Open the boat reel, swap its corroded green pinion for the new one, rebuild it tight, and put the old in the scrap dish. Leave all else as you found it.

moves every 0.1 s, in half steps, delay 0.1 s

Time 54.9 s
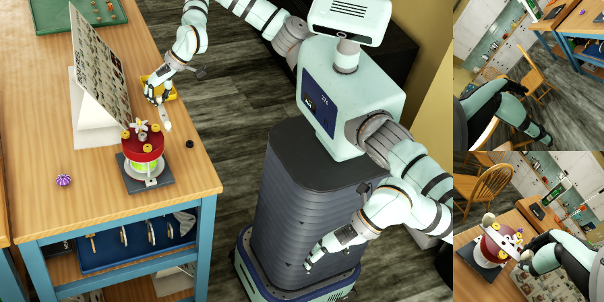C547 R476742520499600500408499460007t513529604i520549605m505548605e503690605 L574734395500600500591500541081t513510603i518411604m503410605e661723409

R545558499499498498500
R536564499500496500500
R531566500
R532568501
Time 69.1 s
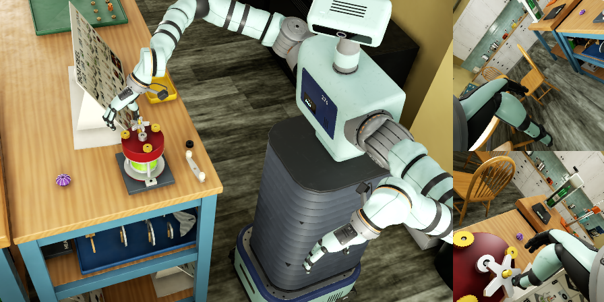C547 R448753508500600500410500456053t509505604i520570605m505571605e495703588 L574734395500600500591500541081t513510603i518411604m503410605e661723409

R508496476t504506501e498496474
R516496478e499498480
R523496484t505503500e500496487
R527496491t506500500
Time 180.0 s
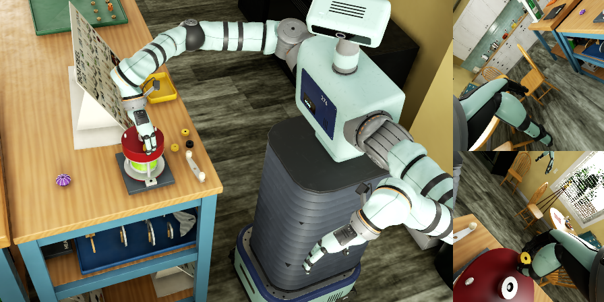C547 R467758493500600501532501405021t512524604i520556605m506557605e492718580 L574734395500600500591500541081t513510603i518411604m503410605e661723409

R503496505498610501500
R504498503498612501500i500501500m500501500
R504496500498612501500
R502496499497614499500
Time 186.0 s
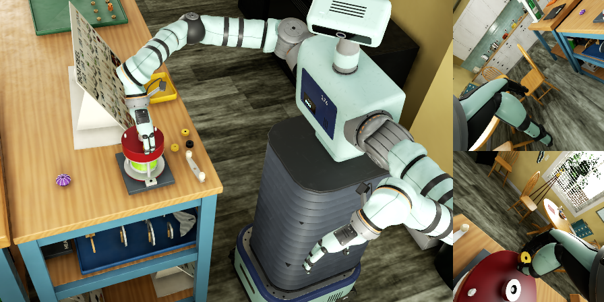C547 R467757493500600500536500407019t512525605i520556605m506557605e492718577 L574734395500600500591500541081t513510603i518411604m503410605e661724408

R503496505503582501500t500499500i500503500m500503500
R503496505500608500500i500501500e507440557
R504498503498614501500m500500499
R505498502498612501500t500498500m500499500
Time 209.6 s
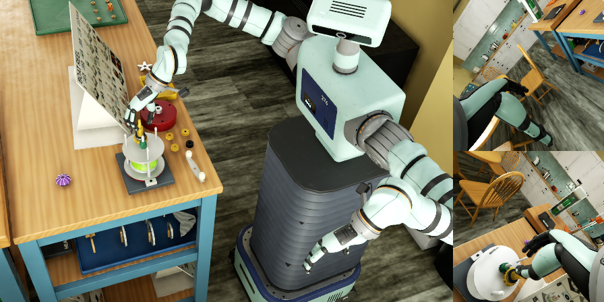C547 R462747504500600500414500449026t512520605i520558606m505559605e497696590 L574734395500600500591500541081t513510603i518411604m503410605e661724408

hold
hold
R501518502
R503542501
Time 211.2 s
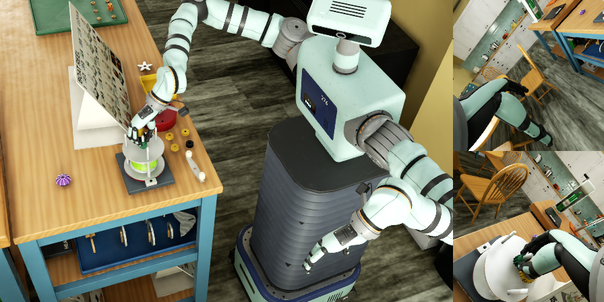C547 R462764504500600500414500449009t513529604i520551605m505550604e494705589 L574734395500600500591500541081t513510603i518411604m503410605e661724408

Rt502511496i499492497m500496498
Ri498491497m499495498
R502492504
R502464504
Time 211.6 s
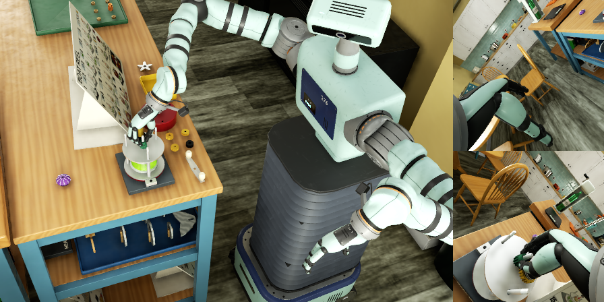C547 R462763504500600500414500449008t512529603i520551605m505549604e495704589 L574734395500600500591500541081t513510603i518411604m503410605e661724408

R502430504e508464498
R502402504e516448501
R501388511t502513496i498490497m500495498
R495410547t502515495i498489496
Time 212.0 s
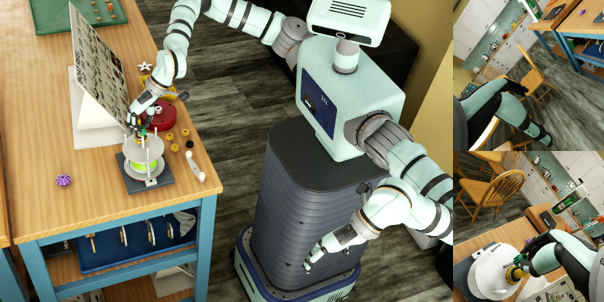C547 R462744505500600500414500449007t513530603i520551606m505547603e498694591 L574734395500600500591500541081t513510603i518411604m503410605e661723408

R488444590t502517494i498488496
R484472617t502516494i498487495m500496498
R482492626t503516494i498486495m500495498
R482502626
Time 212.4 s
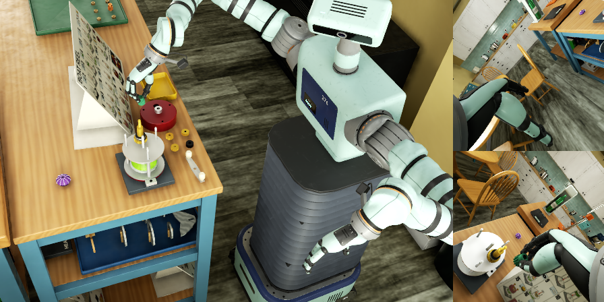C547 R459737528500600499414500449005t511531603i521551606m505547603e505693611 L574734395500600500591500541081t513510603i518411604m503410605e661723408

R484510625
R483518624
R482526622
R484534621
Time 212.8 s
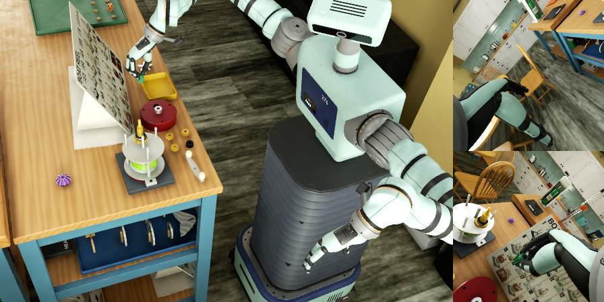C547 R455741555500600499414500449005t511531603i521550606m505546603e516697630 L574734395500600500591500541081t513510603i518411604m503410605e661723408

R485540618
R486544616
R485546614
R485546614t504515494m500497499
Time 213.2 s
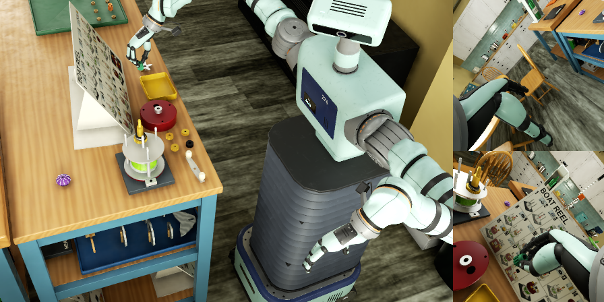C547 R452751581500600499414500449005t511531603i521550606m505546603e528699640 L574734395500600500591500541081t513510603i518411604m503410605e661723408

R486544616
R486544616
R486546616
R485544614t505514495
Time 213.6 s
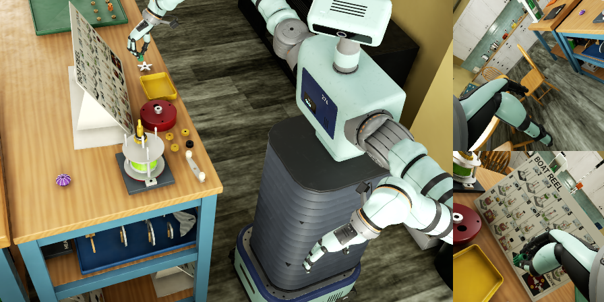C547 R448762607500600499414500449005t511531603i522550606m505546604e534700643 L574734395500600500591500541081t513510603i518411604m503410605e661723408

R485544614
R485546614t505513496m500498499
R485542607i496488495
R492528572t504512496
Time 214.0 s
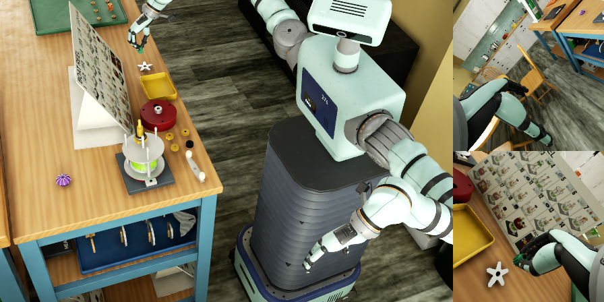C547 R444773632501600499414500449005t512530604i521550606m505546603e531703643 L574734395500600500591500541081t513510603i518411604m503410605e661723408

R498512535i497489496m501500500
R498506517t503511496
R497506515t502508497i498489496m501502501e495522503
R500506518e502528508
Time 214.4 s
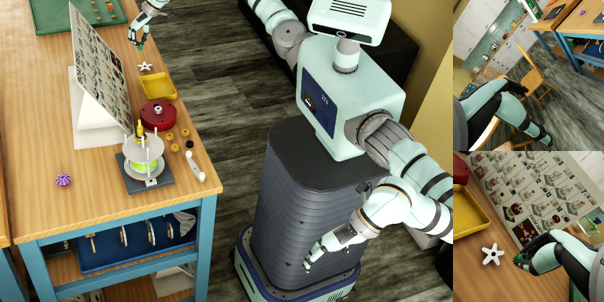C547 R443775638500600500414500449006t513530604i521551606m505546604e529706642 L574734395500600500591500541081t513510603i518411604m503410605e661723408

R502508521e499526507
R499506521t502511497i498488496m500499500e500522504
R498506519t502512496e496520502
R501508520e496520502
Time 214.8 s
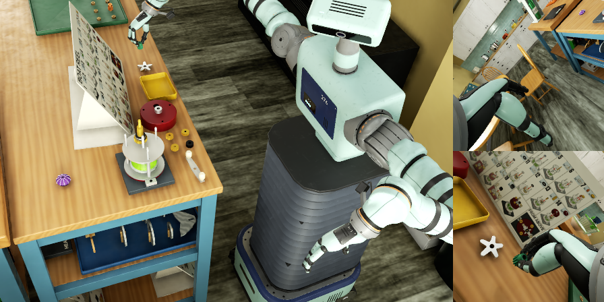C547 R443778643500600500414500449006t513530604i521550606m505546604e529711643 L574734395500600500591500541081t513510603i518411604m503410605e661723408

R501524520t503511496e495532503
R498546519t503510497e494548501
R498550514t503509498i497489496m500500499e491546500
R501542506t503510497e497538499
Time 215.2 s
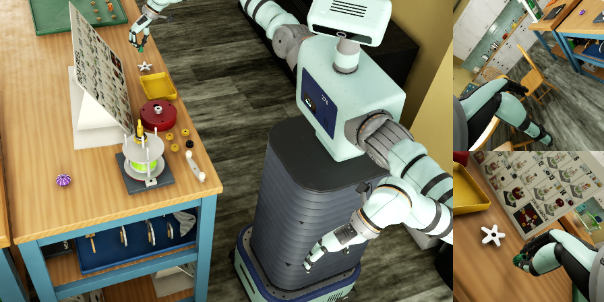C547 R442787647500600500414500449006t513529604i521550606m505546604e527720644 L574734395500600500591500541081t513510603i518411604m503410605e661723408

R502522499t503508497i497491496m500501500e501528502
R504504498t502506498i498493498
Rt501503499i499497499
R502498499500502500500t500500501i501500500
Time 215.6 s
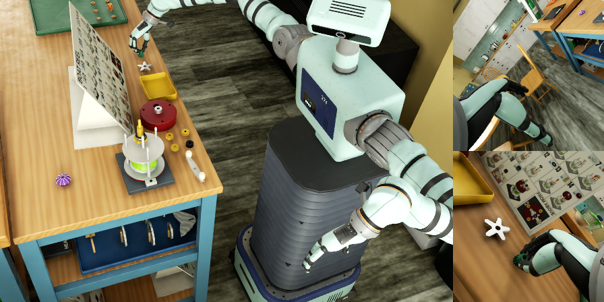C547 R443790647500600500414500449007t513529604i521551606m505547604e528723644 L574734395500600500591500541081t513510603i518411604m503410605e661724408

Rt500499500i500501500m500501500
Rt500498500i500502500m500502500
Rt500498500i500502500m500503500
Rt500495500i500505500m500506501
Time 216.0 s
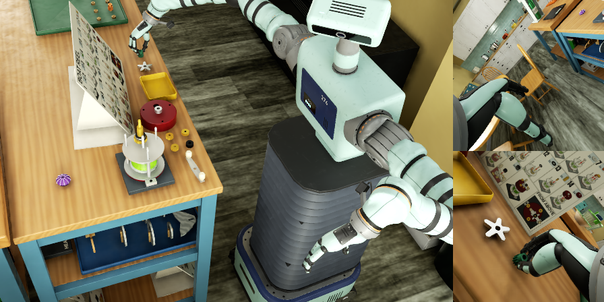C547 R442790647500600500414500449011t512527604i521553606m505548604e528723644 L574734395500600500591500541081t513510603i518411604m503410605e661724408

R503496501t500493500i500507499m500509501
Ri499505499
Rm500505501
R504496498
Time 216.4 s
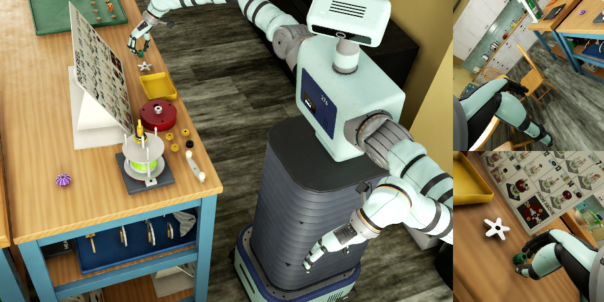C547 R442790647500600500414500449025t512520604i520559605m505557605e528723644 L574734395500600500591500541081t513510603i518411604m503410605e661724408

hold
Rm500501500
R502496499
hold
R502486499
R501462497500502500500e507492505
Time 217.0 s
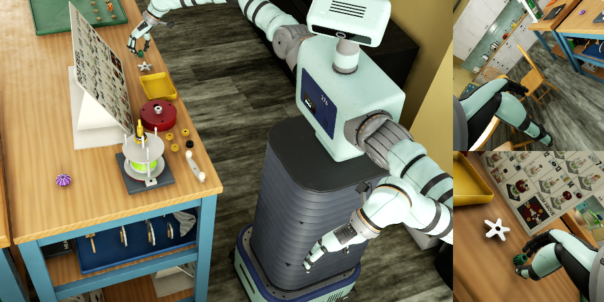C547 R442790646500600500414500449026t512520604i520559605m505558605e528723644 L574734395500600500591500541081t513510603i518411604m503410605e661724408

R496446493500514500500e515480508
R485452485500544500500
R478460475500562500500
R479468477501558502500
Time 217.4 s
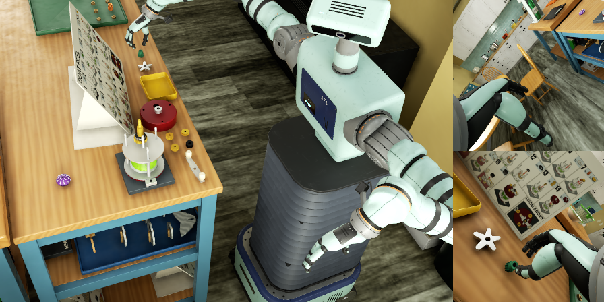C547 R440780644501600500405501470026t512520604i520559605m505558605e530714645 L574734396500600500591500541081t513510603i518411604m503410605e661724408

R485478483501542502500
R494488492498520501500
R500496500498506501500
hold
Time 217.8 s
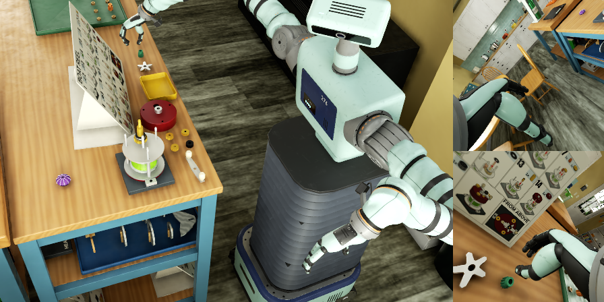C547 R437777641500600500400500495026t512520604i520559605m505558605e530711644 L574734395500600500591500541081t513510603i518411604m503410605e661724408

R503496501
B500498500
B500492500
B500482500
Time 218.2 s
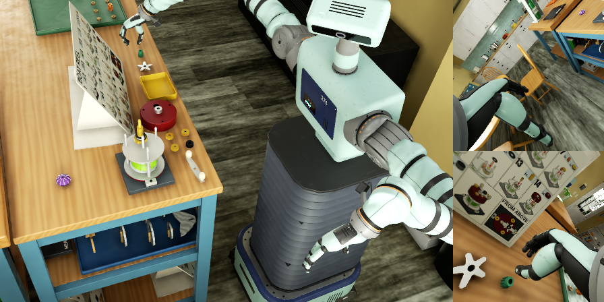C547 R437777641500600500400500495026t512520604i520559605m505558605e529711645 L574734395500600500591500541081t513510603i518411604m503410605e660724410

B500471499
B500461499
B500452499
B500445499
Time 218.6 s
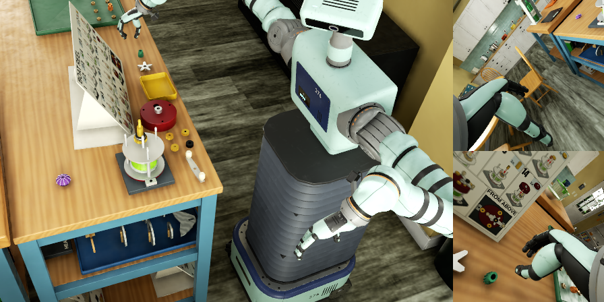C547 R432776652500600500400500495026t512520604i520559605m505558605e525711655 L569734406500600501591500540081t513510603i518411604m503410605e655723419

B500441499
B500437499
B500435499
B500435499
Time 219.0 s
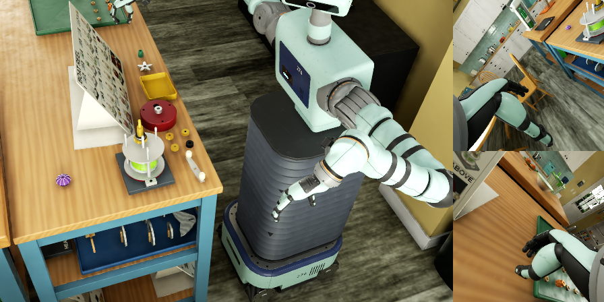C547 R421777680500600500400500495026t512520604i520559605m505558605e512711686 L556734434500600500592500540081t513510603i518411604m503410605e642724450

B499438498
B499442498
B500447499
B500454500
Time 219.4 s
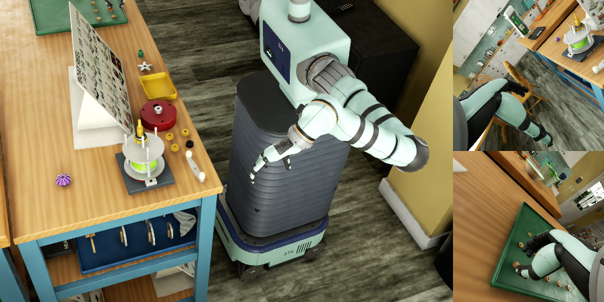C547 R410778707500600499400500496026t512520604i520559605m505558605e502711711 L545734460500600500592500540081t513510603i518411604m503410605e631724474

B500463499
B500472499
B500483500
B500493500
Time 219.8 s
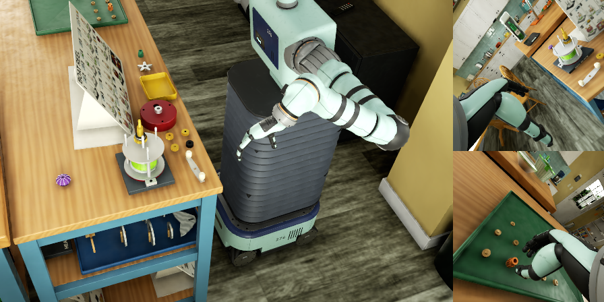C547 R404777721500600499400500496026t512520604i520559605m505558605e497710723 L538734474500600500592500540081t513510603i518411604m503410605e626724486

hold
hold
hold
hold
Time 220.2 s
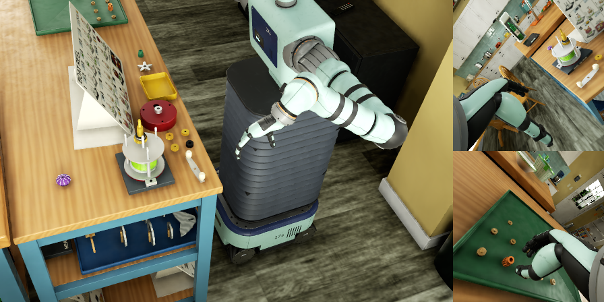C547 R404776721500600500400500496026t512520604i520559605m505558605e497711723 L538734473500600501592500540081t513510603i518411604m503410605e625724486

hold
hold
hold
hold
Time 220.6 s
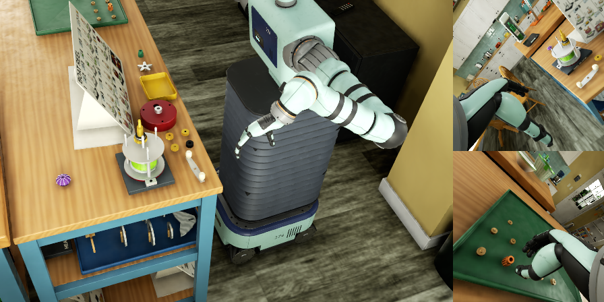C547 R404777721500600500400500496026t512520604i520559605m505558605e497711723 L538734474500600500592500540081t513510603i518411604m503410605e625724486

R500514491500498500500
R495536487
R497542490
R501536497t500503500i500498500m500498500
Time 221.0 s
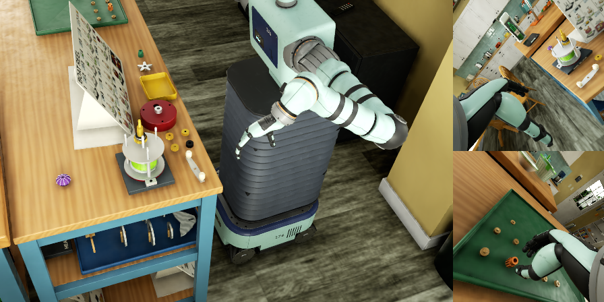C547 R403782719500600500400500495026t512520604i520559605m505558605e496715723 L538734474500600500592500540081t513510603i518411604m503410605e625724486

R503522501t500505500i500492500m500492500
R502510499i500490500m500495500
Rt500505500i500495500m500495500
R503498501t500504500i500496500m500496500
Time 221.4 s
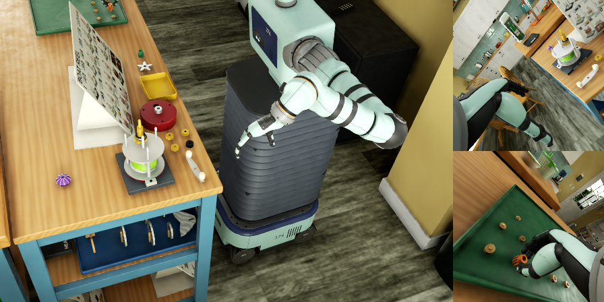C547 R403787719500600500400500495015t512524604i520551605m505553605e495718723 L538734474500600500592500540081t513510603i518411604m503410605e625724486

Rt500504500m500496500
Rt500501500i500499500m500499500
Rt501508498i499496499m500497499
Rt502515494i498493497m500494496
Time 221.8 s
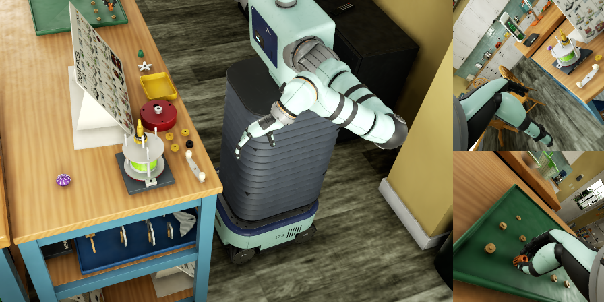C547 R403787719500600500400500495011t512527605i520550605m505550605e495718723 L538734474500600500592500540081t513510603i518411604m503410605e625724486

Rt502519492i498491496m499492495
Rt502517493i498491496
R502490499t502517493i498489496m499491496
R504464498t502516494
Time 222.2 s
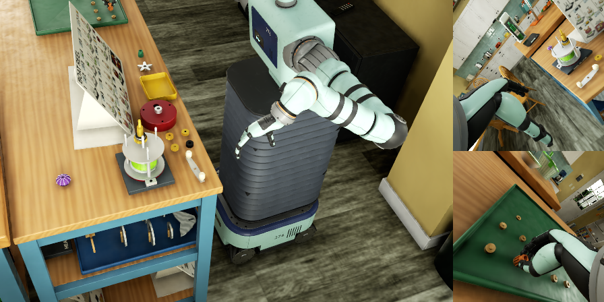C547 R403787719500600500400500495007t513530603i520550605m504549604e495717723 L538734474500600500592500540081t513510603i518411604m503410605e625724486

R505434493501498502500
R515420463500494500500
R528418432500492500500
R534426410500490500500
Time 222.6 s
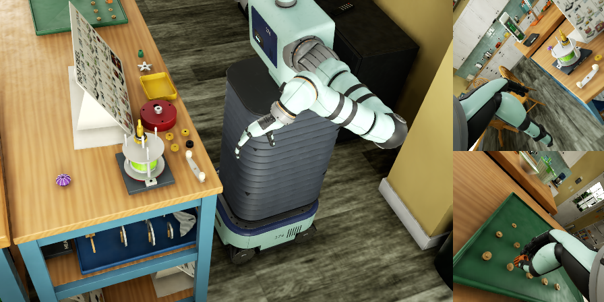C547 R405774714500600500400500492006t513530603i520549605m504549604e499706723 L538734474500600500592500540081t513510603i518411604m503410605e625724486

R536434400499488498500
R537436397499488498500
R539438397500488500500
R539438397498488501500
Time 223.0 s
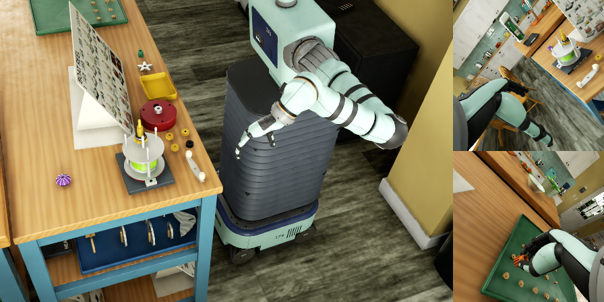C547 R413760692500600501401500484006t513530603i520549605m504549604e503696721 L538734474500600500592500540081t513510603i518411604m503410605e625724486

R539438397497486499500
R540442394499486498500t501516494
R540448394499488498500
R540460391497488499500
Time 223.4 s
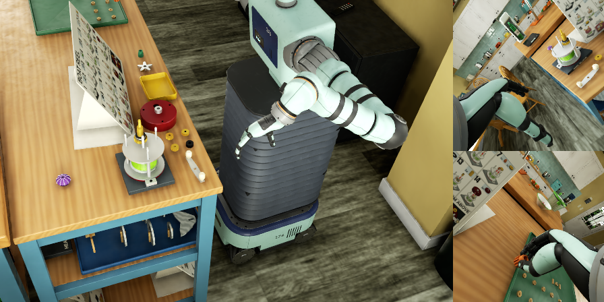C547 R421747668500600501403500475006t512530604i520549605m504549604e500699721 L538734474500600500592500540081t513510603i518411604m503410605e625724486

R540472387497486499500e434572480
R541482384499486498500
R543490383500488500500
R544494385498488501500
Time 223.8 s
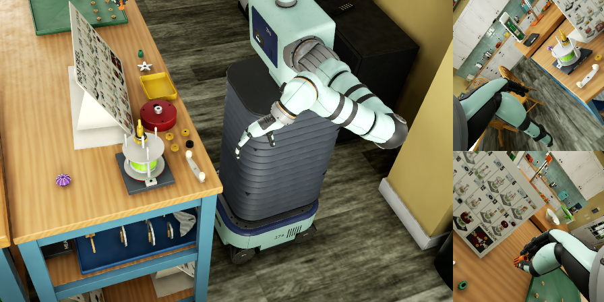C547 R430742643500600500406500465006t512530604i520549605m504549604e484714714 L538734474500600500592500540081t513510603i518411604m503410605e625724486

R544496385498488501500
R544498385500488500500
R541498388500488500500
R539496397499488498500
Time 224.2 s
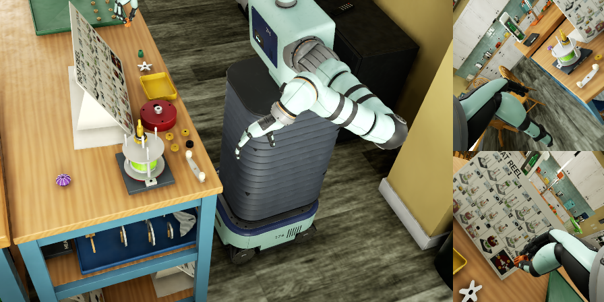C547 R439742617499600501410500457006t512530604i520549605m504549604e469719695 L538734474500600500592500540081t513510603i518411604m503410605e625724486

R536496409497490499500
R530498424498492501500e470510425
R526498437498492501500
R520498451497494499500
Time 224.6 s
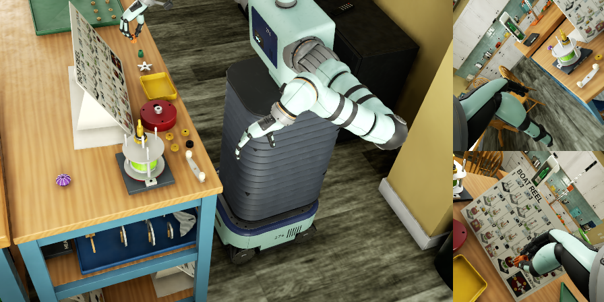C547 R446742597499600501413500451006t512530604i520549605m504549604e461720678 L538734474500600500592500540081t513510603i518411604m503410605e625724486

R514496466499496498500
R508498485500498500500
R504496498
hold
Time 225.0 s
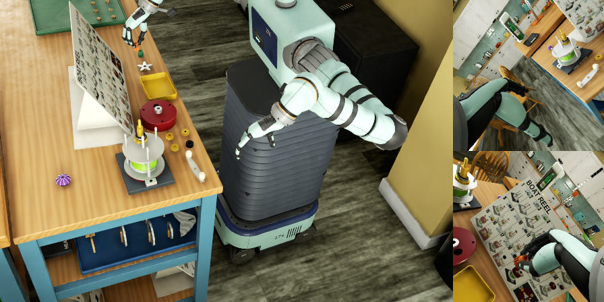C547 R448742590500600501414500449006t512530604i520549605m504549604e460719673 L538734474500600500592500540081t513510603i518411604m503410605e625724486

hold
hold
hold
R500498504
hold
